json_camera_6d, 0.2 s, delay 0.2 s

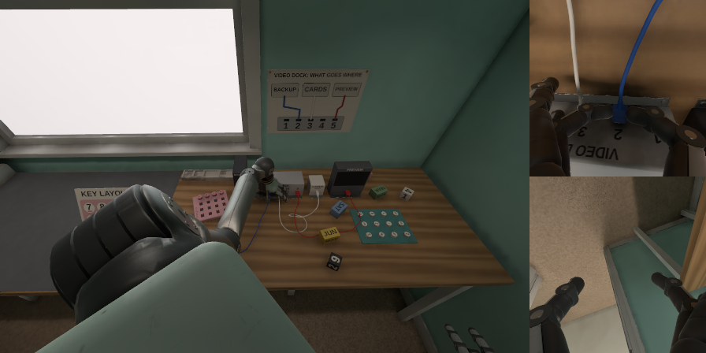R 462 462 463, 32 56 76, 16 -83 54, 85, tips 0 -52 145, 23 102 129, 0 50 147, -23 102 129. L 24 91 998, 11 55 83, -99 0 13, 13, tips 0 18 128, 23 -78 145, 0 -12 131, -23 -77 146. Base. Head 50 44. Camera 1554, 0 -72 -70
{"right": {"position": [0.462, 0.462, 0.463], "rotation": [-0.935, 0.052, 0.351, 0.157, -0.827, 0.540], "gripper": 0.085, "thumb": [0.000, -0.052, 0.145], "index": [0.023, 0.102, 0.129], "middle": [0.000, 0.050, 0.147], "ring": [-0.023, 0.102, 0.129]}, "left": {"position": [0.024, 0.091, 0.998], "rotation": [-0.070, 0.838, -0.541, -0.992, -0.001, 0.127], "gripper": 0.013, "thumb": [0.000, 0.018, 0.128], "index": [0.023, -0.078, 0.145], "middle": [0.000, -0.012, 0.131], "ring": [-0.023, -0.077, 0.146]}, "base": [0.000, 0.000, 0.000], "head": [0.873, 0.768]}

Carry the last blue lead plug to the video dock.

{"right": {"position": [0.462, 0.462, 0.464], "rotation": [-0.935, 0.052, 0.352, 0.157, -0.827, 0.540], "gripper": 0.085, "thumb": [0.000, -0.052, 0.145], "index": [0.023, 0.102, 0.130], "middle": [0.000, 0.049, 0.147], "ring": [-0.023, 0.102, 0.130]}, "left": {"position": [0.023, 0.091, 0.998], "rotation": [-0.058, 0.842, -0.536, -0.992, 0.010, 0.123], "gripper": 0.016, "thumb": [0.000, 0.020, 0.128], "index": [0.023, -0.077, 0.145], "middle": [0.000, -0.015, 0.131], "ring": [-0.023, -0.077, 0.146]}, "base": [0.000, 0.000, 0.000], "head": [0.872, 0.768]}
